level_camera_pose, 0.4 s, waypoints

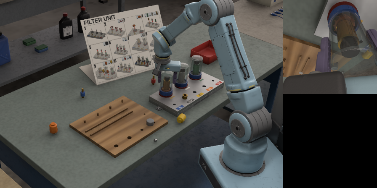R 118 966 1600, 0 100 -1, 100 0 -9, 52. Base. Camera 1918, 2 55 84, 100 -4 0
R530742650500600499600500491052 B500500500

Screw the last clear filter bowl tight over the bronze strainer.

R533741654500600501556501417043
